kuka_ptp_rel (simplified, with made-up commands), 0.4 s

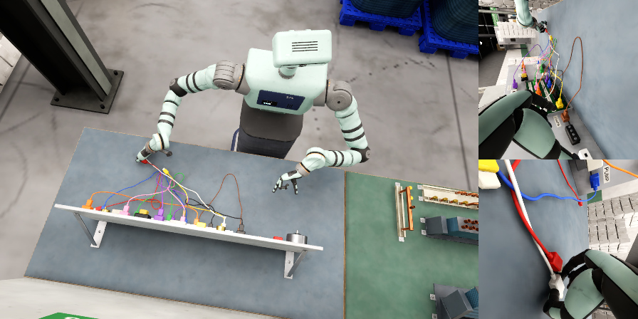R joints -7 51 9 100 34 -91 62, 332 -622 0, -31 -39 -87, 78 -63 0, 5, tips 15 28 90, 15 54 91, 5 37 54. L joints 35 44 -34 134 56 -78 -8, 449 91 162, 71 6 -71, -9 100 0, 61, tips 13 10 103, 13 -89 104, 5 -37 62. Torso joints 238. Base. Camera 764 -136 1290, -36 0 -93, -15 99 6

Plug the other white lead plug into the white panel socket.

R: PTP_REL {A1 -1.08, A2 1.42, A3 2.69, A4 3.40, A5 3.15, A6 -2.89, A7 -0.94}
R: GRIP(0.0)
R: SET_thumb({thumb_x -0.5, thumb_y -5.0, thumb_z 4.0})
R: SET_index({index_x -0.3, index_y 4.1, index_z 3.8})
R: SET_middle({middle_x 0.0, middle_y 1.2, middle_z -2.2})
L: PTP_REL {A1 -0.08, A2 0.07, A3 0.04, A4 0.14, A5 -0.02, A6 -0.01, A7 0.04}
L: GRIP(60.5)
